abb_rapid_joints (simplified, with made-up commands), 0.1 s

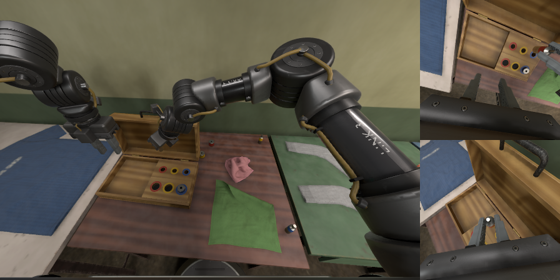R joints 108 -9 -107 91 -41 -10 -46, 520 205 232, 33 54 -77, 85 -53 0, 20. L joints 138 44 -130 123 -69 26 -18, 436 330 283, 0 0 -100, 0 -100 0, 40. Torso joints 754. Base. Head 0 45. Camera 131 1 633, 71 0 -71, 0 -100 0
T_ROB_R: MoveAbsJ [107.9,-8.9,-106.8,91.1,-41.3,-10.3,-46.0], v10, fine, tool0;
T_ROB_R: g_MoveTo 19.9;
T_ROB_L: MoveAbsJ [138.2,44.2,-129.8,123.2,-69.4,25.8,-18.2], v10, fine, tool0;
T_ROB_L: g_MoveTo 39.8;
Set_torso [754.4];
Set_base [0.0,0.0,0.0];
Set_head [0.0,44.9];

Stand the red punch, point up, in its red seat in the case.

T_ROB_R: MoveAbsJ [103.0,-12.0,-109.4,87.3,-38.3,-12.8,-49.2], v300, fine, tool0;
T_ROB_R: g_MoveTo 15.3;
T_ROB_L: MoveAbsJ [138.2,44.1,-129.8,123.3,-69.4,25.8,-18.2], v10, fine, tool0;
Set_head [0.1,45.0];
